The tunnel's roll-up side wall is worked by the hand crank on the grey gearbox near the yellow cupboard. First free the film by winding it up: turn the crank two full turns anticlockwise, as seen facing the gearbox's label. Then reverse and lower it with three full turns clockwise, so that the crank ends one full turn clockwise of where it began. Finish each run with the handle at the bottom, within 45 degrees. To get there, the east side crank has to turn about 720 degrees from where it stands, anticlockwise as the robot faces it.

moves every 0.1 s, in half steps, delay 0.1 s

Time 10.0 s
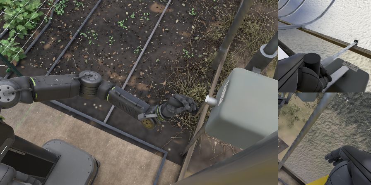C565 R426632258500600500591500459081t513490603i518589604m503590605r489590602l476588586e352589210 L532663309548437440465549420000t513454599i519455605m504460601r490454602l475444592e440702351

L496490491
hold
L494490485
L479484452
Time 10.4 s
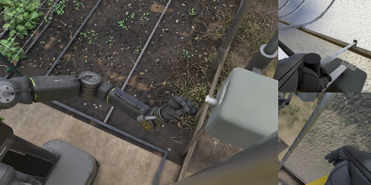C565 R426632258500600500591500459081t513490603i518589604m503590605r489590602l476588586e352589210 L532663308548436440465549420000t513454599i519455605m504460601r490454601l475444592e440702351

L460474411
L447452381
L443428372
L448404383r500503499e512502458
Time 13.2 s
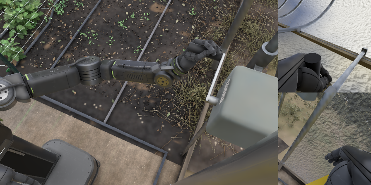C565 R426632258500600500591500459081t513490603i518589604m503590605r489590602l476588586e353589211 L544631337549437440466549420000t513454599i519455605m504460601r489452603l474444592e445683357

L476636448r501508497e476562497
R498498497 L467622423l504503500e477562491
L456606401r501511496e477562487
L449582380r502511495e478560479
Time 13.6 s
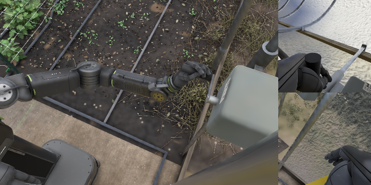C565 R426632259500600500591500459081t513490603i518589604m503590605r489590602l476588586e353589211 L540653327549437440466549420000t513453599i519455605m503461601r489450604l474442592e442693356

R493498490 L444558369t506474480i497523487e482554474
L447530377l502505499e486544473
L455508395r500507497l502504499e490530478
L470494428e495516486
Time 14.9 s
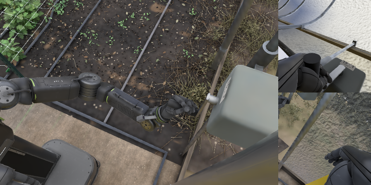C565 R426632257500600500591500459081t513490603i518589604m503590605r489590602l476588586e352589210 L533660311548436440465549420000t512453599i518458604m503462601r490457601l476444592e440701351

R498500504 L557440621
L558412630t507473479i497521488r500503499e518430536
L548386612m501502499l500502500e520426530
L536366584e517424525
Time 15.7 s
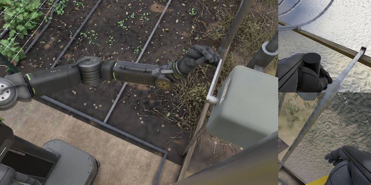C565 R426632258500600500591500459081t513490603i518589604m503590605r489590602l476588586e352589210 L545623336547437438465550421000t513454599i519459604m504463601r490457601l478444592e446680358

L473352450
L463364426r500503499l500504499e521480466
L452384402e522498451
L443404382e522512436
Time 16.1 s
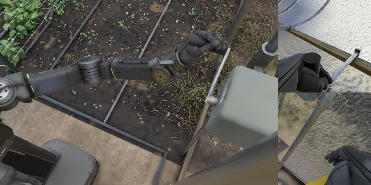C565 R427632258499600500591500459081t513490603i518589604m503590605r489590602l476588586e352589211 L540604327547437439465550421000t513454599i519459604m504463601r490458601l478445592e449677354

L437428366r500504498e523522424
L433458354l499503500e519528421
L431492351e512536426
L432524348e504544432
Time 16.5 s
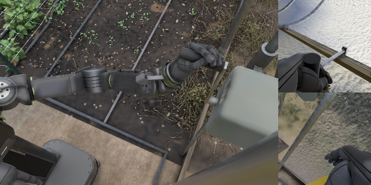C565 R427632259499600500591500459081t513490603i518589604m503590605r489590602l476588586e352589210 L531597306546436438465551421000t513453599i519459604m504463601r489458601l477445592e452681343

L437560356r501504498l500504499e490562446
L444590369e482570456
L454616391e473580465
L465638415l499504499e466582479
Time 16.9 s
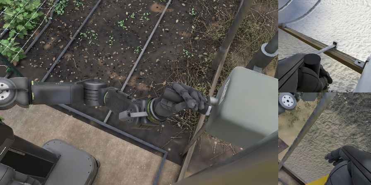C565 R426632258500600500591500459081t513490603i518589604m503590605r489590602l476588586e352589210 L521608285546437437464552422000t513453599i519459604m504463601r490457602l478444592e450690335

L480654443e459582494
L493666473e458574510
L508670504l499504500e458562527
L522668536e457552539
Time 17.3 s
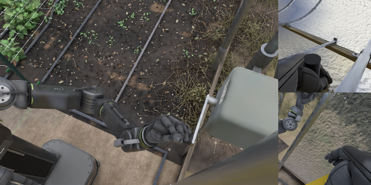C565 R425632257500600500591500459081t513490603i518589604m503590605r489590602l476588586e353589211 L518632277547438437465552422000t513453599i519459604m504463600r490456602l478443592e445701336

L537656567e462536548
L548640598l500504499e468522556
L559616624m500499501l500504499e476504560
L567588646e486488561
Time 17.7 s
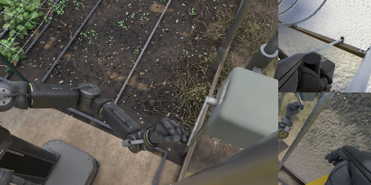C565 R425632256500600500591500459081t513490603i518589604m503590605r489590602l476588586e353589211 L523655288548438438465551421000t512454599i518460604m504466599r490457602l478445592e440706344

L571554660e494472558
L572518664e500460553
L568478659e508448548
R492498503 L561444645e514440541
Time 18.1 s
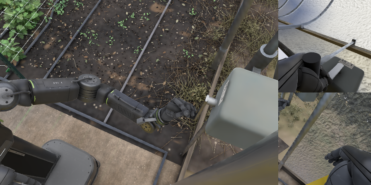C565 R427632258500600500591500459081t513490603i518589604m503590605r489590602l476588586e353589211 L534663313548437439465550421000t512454599i518460604m504466598r490458601l478445592e440701352

R489498498 L551414627e516434537
L543392609e514432531
L532374589e514434527
R492498496 L522358567e513434523
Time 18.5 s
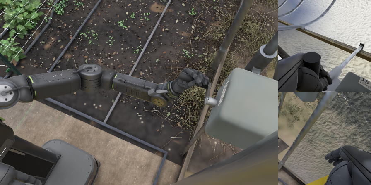C565 R426632258500600500591500459081t513490603i518589604m503590605r489590602l476588586e352589211 L544645334547437438465551421000t512454599i518460604m504466598r490458601l478445592e444690356

L511348541e513440515
L499342513e514442510
L487344485
L475350457
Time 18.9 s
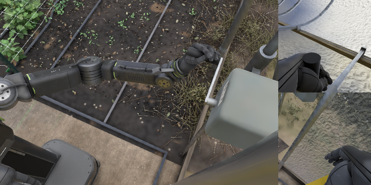C565 R426632258500600500591500459081t513490603i518589604m503590605r489590602l476588586e352589211 L544624336547437439465550421000t512454599i518460604m504466598r490458601l478445592e446680358

L464362430
R493498497 L454378405e520500455
L444402383e522512441
L437426366e522522429
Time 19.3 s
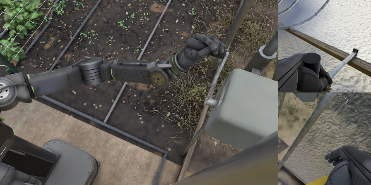C565 R427632259499600500591500459081t513490603i518589604m503590605r489590602l476588586e352589210 L539604323547436439465550421000t512454599i518460604m504466598r490458601l478445592e449679352

L444452380
L462474420
R489498495 L479486459
hold
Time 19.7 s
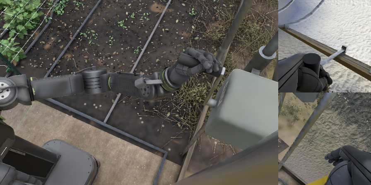C565 R427632258499600500591500459081t513490603i518589604m503590605r489590602l476588586e352589210 L532600309546437438464551422000t512454599i518460604m504466598r490458601l478445592e451682345

hold
hold
L476498444
L455512400
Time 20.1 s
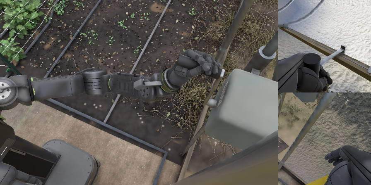C565 R427632259499600500591500459081t513490603i518589604m503590605r489590602l476588586e352589210 L531600306546436438464551422000t512453599i518460604m504466598r490458601l478445592e451682345

L441538366
L442568363e488560450
L449600377l499503500e477572460
L459624397e471576469
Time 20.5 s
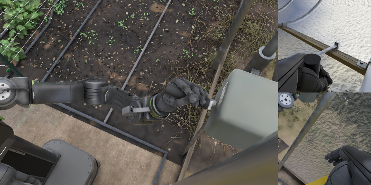C565 R426632258500600500591500459081t513490603i518589604m503590605r489590602l476588586e352589210 L522608288546437437464552422000t512453599i518460604m504465598r490457602l478443592e450690337

L472644424e463580482
L483660451e460574498
L499668484l500505499e457568515
L512670514e457556529
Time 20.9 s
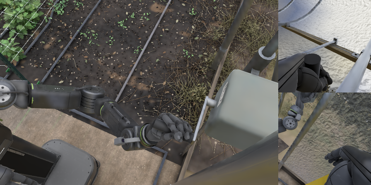C565 R425632258500600500591500459081t513490603i518589604m503590605r489590602l476588586e353589211 L518631277547438437464552422000t512453599i518460604m504466598r490456602l478443592e445701336

R501500502 L527664547e461544539
L541652577r500507497l499504499e464530547
R503500508 L553632609e471514554
L562608632r500506497e481496557
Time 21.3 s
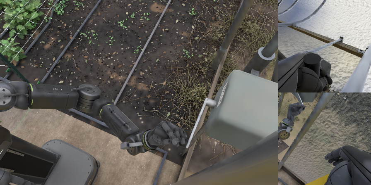C565 R425632256500600500591500459081t513490603i518589604m503590605r489590602l476588586e353589211 L522657287548438438465551421000t512454599i518461604m504466598r490457602l478445591e440707342

L570576651r501506497e490482556
L573544663e499468554
L572504664e506456551
R496498508 L567468658e512446545
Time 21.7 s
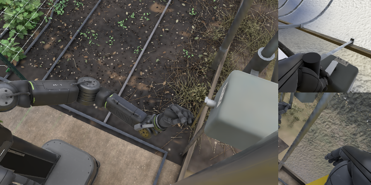C565 R426632258500600500591500459081t513490603i518589604m503590605r489590602l476588586e353589211 L532666308548437439465550421000t512454599i518461604m504466598r490459601l477445591e440703350

R491498501 L558434640e516438540
L550408621e515434536
R491498494 L540384601e515432533
L531366583e513432530
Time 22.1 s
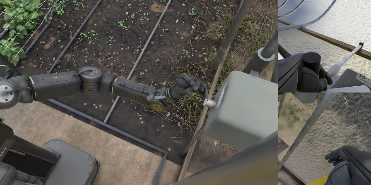C565 R426632258500600500591500459081t513490603i518589604m503590605r489590602l476588586e352589211 L543652332547436438465551421000t512454599i518461604m504466598r490459601l478445591e443693355

L520350557e516432523
L509342530
L494346502
R493498497 L483348475
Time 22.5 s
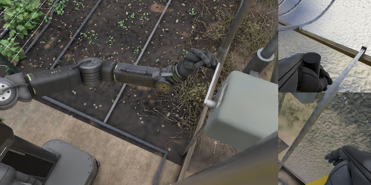C565 R426632258500600500591500459081t513490603i518589604m503590605r489590602l476588586e352589211 L545628336547437438465550421000t512454599i518461604m504466598r490458601l478444591e446682357

L471358447
L460368421e517490471
L449388397e520506455
L440408378e521516442
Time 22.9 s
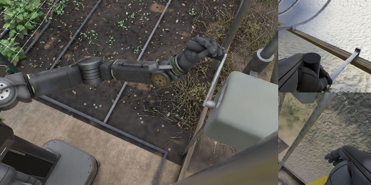C565 R427632259499600500591500459081t513490603i518589604m503590605r489590602l476588586e352589210 L540610326547436439465550421000t512454599i518461604m504466598r490459601l478445591e448680355

L435438363t507473480e518528431
L431466353
L431502351
L434532351
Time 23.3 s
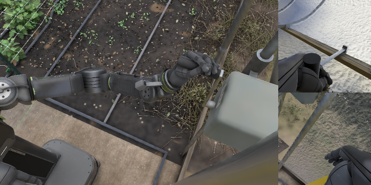C565 R427632259500600500591500459081t513490603i518589604m503590605r489590602l476588586e352589210 L529604302546437438464551422000t512453599i518461604m504466598r490458602l478444592e450685344

L439568362
L447596377l499503500e482570452
L459622397e472574466
L469644419e465576478
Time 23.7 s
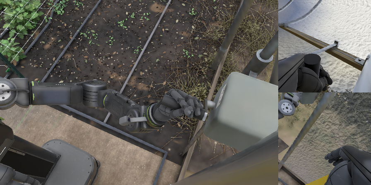C565 R426632258500600500591500459081t513490603i518589604m503590605r489590602l476588586e352589210 L520618283547438437464552422000t512453599i518461604m504466598r490457602l477443592e448694336

L482658449l500504499e461572496
L497668478e458564510
R501500502 L512670511e460554523
L524668542l499503500e461544532
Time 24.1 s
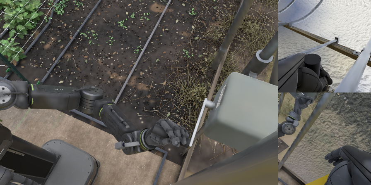C565 R425632257500600500591500459081t513490603i518589604m503590605r489590602l476588586e353589211 L518643278547438438465552422000t512454599i518461604m504466598r490456603l478443592e443704337

L538654573i498518489e467530540
L550638604e475514549
L561612628l499503500e482498551
L565584644i498518489e491486550
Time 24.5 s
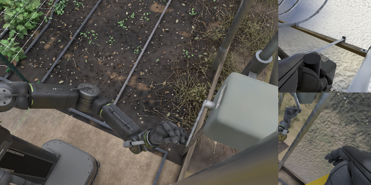C565 R425632256500600500591500459081t513490603i518589604m503590605r489590602l476588586e353589211 L523662289548438438465551421000t512454599i518461603m504466598r490457602l477444592e439707343

L560548636t507472479l500503499e498478543
L548518612l500504499e502476535
L529498574e503480525
L513492537l500502500e500488514
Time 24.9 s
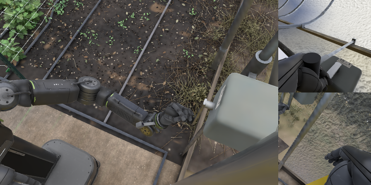C565 R427632258500600500591500459081t513490603i518589604m503590605r489590602l476588586e353589211 L532669307548437439465550421000t512454599i518462603m504466598r490459602l478445592e439704349

Le498496508
Ll499503500
L499492506
hold
L496500508t506478485i498512493m500493504r499500500l499500500
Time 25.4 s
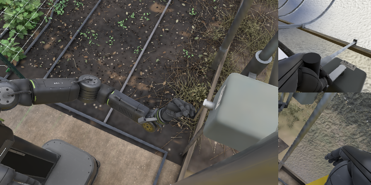C565 R426632258500600500591500459081t513490603i518589604m503590605r489590602l476588586e352589211 L532669308547437439465550421000t512454599i518462603m504466598r490459602l477445592e439704349

L494500509t502505504i501488504m499478509r498482504l498490501
L486500512t501541508i501461505m499454509r498464503l498473497
L477498516t500554505i502456502m499449507r499462501l498473495
L455500523t500557496i499464497m500459502r502474498l501484495
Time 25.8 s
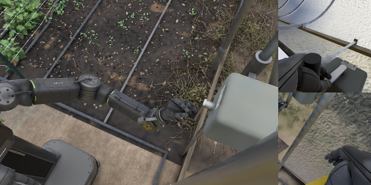C565 R426632258500600500591500459081t513490603i518589604m503590605r489590602l476588586e352589211 L531670310549437439465550421045t512487607i520429608m503428608r488426606l475421590e438704351

L432504532t502539489i498482496m500482498r502485497l501491495
L413514543t502524490r501492497l501494497e443502583
L407528555t500504498e434494591
R501500497 L412550566t499492504r500498499e435488586
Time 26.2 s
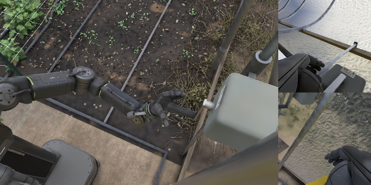C565 R426632258500600500591500459081t513490603i518589604m503590605r489590602l476588586e353589211 L519671317551439439465550421080t514522598i518411604m503411606r490411602l476413586e429705364

L427572574t499489505e438500565
L448572565e450512537
L470548540
L485522517
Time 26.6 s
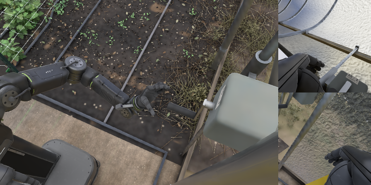C565 R426632258500600500591500459081t513490603i518589604m503590605r489590602l476588586e353589211 L509682328550439439465550421080t513511603i518411604m503411606r490410602l476412586e420706372

hold
L497502499
hold
hold
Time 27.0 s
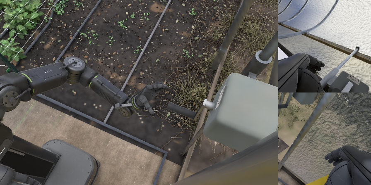C565 R426632258500600500591500459081t513490603i518589604m503590605r489590602l476588586e353589211 L509683328550439439465550421080t513511603i518411604m503411606r490410602l476412586e420706372

hold
hold
hold
hold
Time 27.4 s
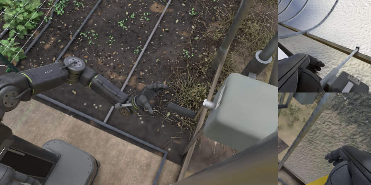C565 R426632258500600500591500459081t513490603i518589604m503590605r489590602l476588586e353589211 L509683328550439439465550421080t513511603i518411604m503411606r490410602l476412586e420706372

hold
hold
hold
hold
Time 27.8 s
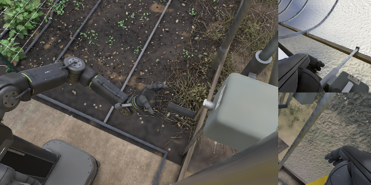C565 R426632258500600500591500459081t513490603i518589604m503590605r489590602l476588586e353589211 L509683328550439439465550421080t513511603i518411604m503411606r490410602l476412586e420706372

done
